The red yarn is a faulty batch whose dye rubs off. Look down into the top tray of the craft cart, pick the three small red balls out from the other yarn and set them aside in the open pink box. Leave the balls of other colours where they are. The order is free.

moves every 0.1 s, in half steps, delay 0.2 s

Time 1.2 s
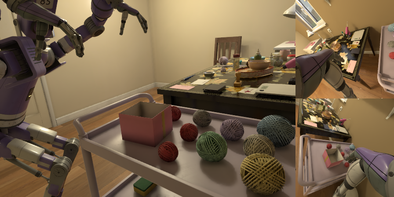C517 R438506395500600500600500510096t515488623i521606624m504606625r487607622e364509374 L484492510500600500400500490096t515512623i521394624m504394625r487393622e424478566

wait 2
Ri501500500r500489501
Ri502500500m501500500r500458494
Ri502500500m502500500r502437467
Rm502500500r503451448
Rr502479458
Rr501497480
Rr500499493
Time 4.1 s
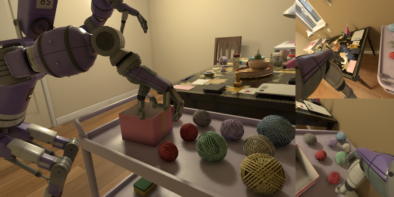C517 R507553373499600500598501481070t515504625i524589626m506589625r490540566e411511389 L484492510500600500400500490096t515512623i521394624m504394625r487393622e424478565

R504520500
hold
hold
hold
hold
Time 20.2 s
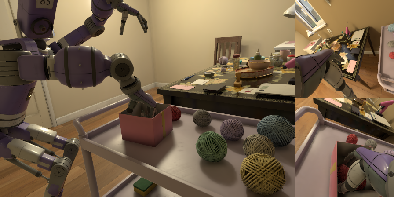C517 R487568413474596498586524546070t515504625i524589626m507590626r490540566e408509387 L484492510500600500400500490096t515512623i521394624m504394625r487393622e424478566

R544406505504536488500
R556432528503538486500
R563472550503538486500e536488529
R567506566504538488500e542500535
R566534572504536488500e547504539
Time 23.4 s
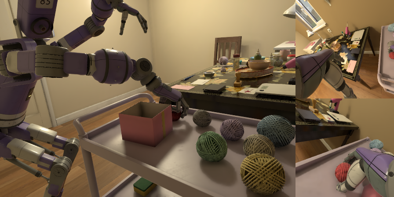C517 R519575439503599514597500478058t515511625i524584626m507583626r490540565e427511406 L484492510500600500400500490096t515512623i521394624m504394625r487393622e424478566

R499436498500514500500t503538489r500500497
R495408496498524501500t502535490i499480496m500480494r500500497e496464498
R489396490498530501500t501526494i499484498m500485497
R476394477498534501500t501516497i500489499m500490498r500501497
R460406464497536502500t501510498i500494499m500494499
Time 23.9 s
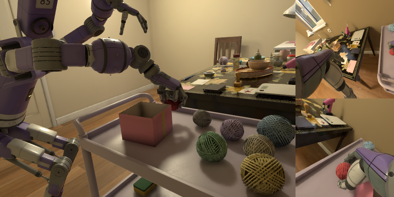C517 R518559438505599513593500463043t515519624i523578625m507577625r490540561e426504405 L484492510500600500400500490096t515512623i521394624m504394625r487393622e424478565

R441432445497538502500t501506500i500497500m500497500r500501497
R429460431497538502500t501503500i500499500m499499500
R426486426498534501500t501501500i500499500m499500500r500501498
R428500430499528503500t500499500i500501500r500501500
R439514442499522503500t500499500m500501500r500500502e457518459
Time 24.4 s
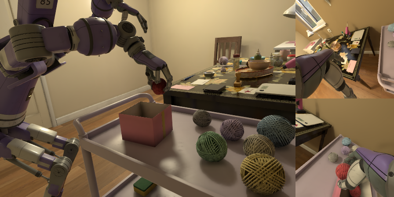C517 R503543424508599509576500435043t515518624i523577625m506576625r490542557e416497395 L484492510500600500400500490096t515512623i521394624m504394625r487393622e424478565

R456522457499516503500t500502500i500497500m500497500r500499503
R478518476498510501500t500502500i500497500m500497500r500499504
Ri500498500m500498500
R497500499t500502500r500499503
Rt500502500
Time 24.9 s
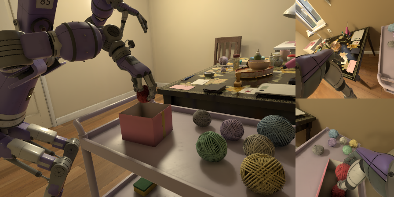C517 R494546415508599507567500426044t515517624i524576625m506575625r490541561e409500389 L484492510500600500400500490096t515512623i521394624m504394625r487393622e424478565

R500500500r500500502
R503504501497500499500t500502500
R508522502489500490500r500500502
R512546504482502483500t500502500
R512572507482502483500
R511584510488500489500
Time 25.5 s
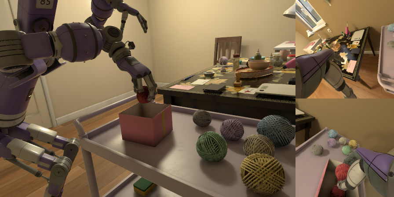C517 R495549414512599502567493426045t515516625i524576625m506575625r490541564e410501389 L483492510500600500400500490096t515512623i521394624m504394625r487393622e424478565

R508584509494500494500
R505578508
R503562505
R502544503
R501524502
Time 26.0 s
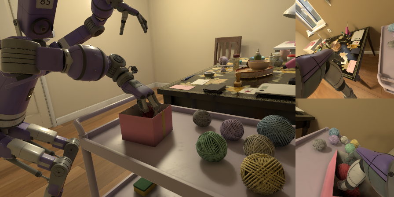C517 R497569416519598494566483427045t515516625i524576625m506575625r490540565e414506392 L484492510500600500400500490096t515512623i521394624m504394625r487393622e424478565

hold
hold
hold
R500500500t500501500i500499500
R500502500t500501500i500499500m500499500
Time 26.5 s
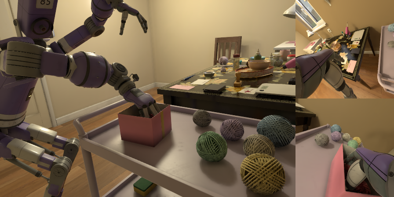C517 R498573416519598494566483427045t515516625i524576626m506575625r490540565e415507393 L484492510500600500400500490096t515512623i521394624m504394625r487393622e424478565

Rt500499500i500501500m500501500
R500502500t500498500i500502500m500502500e499510498
R500502500t500497500i500503500m500503500e499508498
Rt500497500i500503500m500503500
Rt500492500i500508500m500509500
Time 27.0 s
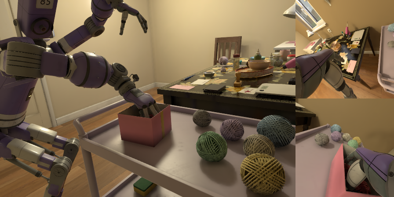C517 R498574417519598494566483427048t515514625i524578626m506577625r490540565e415509393 L484492510500600500400500490096t515512623i521394624m504394625r487393622e424478565

Rt500494500r500500501
Rt500500499i500501500m500502500
R500480500t500498500i500503500m500503500
R498452501t500493500i500507500m500507500
R498424504501500502500
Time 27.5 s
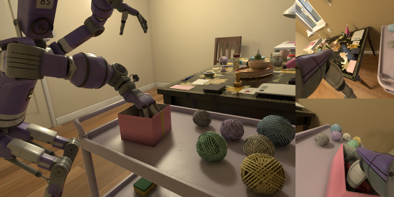C517 R498574416519598494566483427061t515509624i524585626m506585625r490540565e415508393 L484492510500600500400500490096t515512623i521394624m504394625r487393622e424478565

R496408505
R495398503500500504500
R492396503500500504500
R489394505502500503500e489468498
R478398507500500504500e490470499
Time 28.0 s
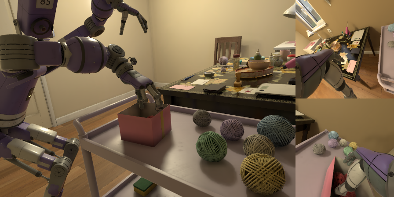C517 R497552417517598495566485427076t515501625i524592626m506592625r490540566e412499391 L484492510500600500400500490096t515512623i521394624m504394625r487393622e424478565

R462410508500500504500e485474495
R447426510500500504500e479482490
R443454511e477490486
R443478511
R460494509501500502500
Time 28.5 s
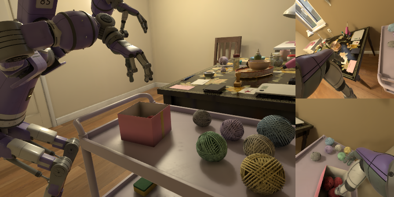C517 R487529420514599496567487427076t515501625i524592626m506592625r490540566e407494389 L484492510500600500400500490096t515512623i521394624m504394625r487393622e424478565

R481500503
hold
hold
hold
hold
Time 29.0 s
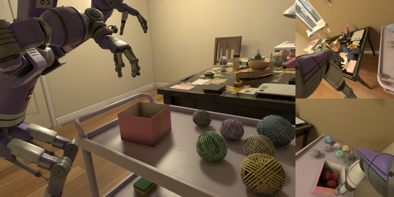C517 R481528421514599496567488426076t515501625i524592626m506592625r490540566e405494388 L484492510500600500400500490096t515512623i521394624m504394625r487393622e424478566

hold
hold
hold
hold
hold
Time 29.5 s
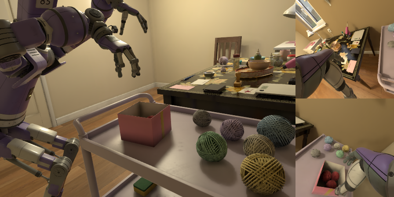C517 R481528421513599496567488426076t515501625i524592626m506592625r490540566e405494388 L484492510500600500400500490096t515512623i521394624m504394625r487393622e424478566

hold
hold
hold
hold
hold
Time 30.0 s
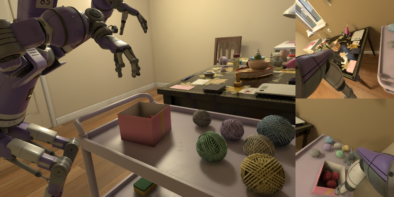C517 R481528421513599496567488426076t515501625i524592626m506592625r490540566e405494388 L484492510500600500400500490096t515512623i521394624m504394625r487393622e424478566

done
